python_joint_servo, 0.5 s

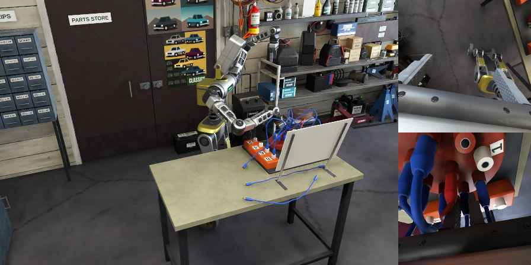R joints 60 27 -66 94 51 -74 25, 539 -51 114, 41 26 -87, -57 82 -2, 14. L joints -4 134 34 83 135 -115 19, 325 360 522, 0 0 -100, 0 -100 0, 110. Torso joints 477. Base. Camera 864 -2093 1151, -39 80 -45, 91 42 -4
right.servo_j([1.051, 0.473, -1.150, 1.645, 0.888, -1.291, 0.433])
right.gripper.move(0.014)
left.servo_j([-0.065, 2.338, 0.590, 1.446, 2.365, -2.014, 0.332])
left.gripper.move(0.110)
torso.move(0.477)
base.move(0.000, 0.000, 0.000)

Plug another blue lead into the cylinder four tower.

right.servo_j([1.040, 0.478, -1.145, 1.636, 0.901, -1.285, 0.431])
right.gripper.move(0.029)
left.servo_j([-0.069, 2.340, 0.591, 1.445, 2.365, -2.012, 0.332])
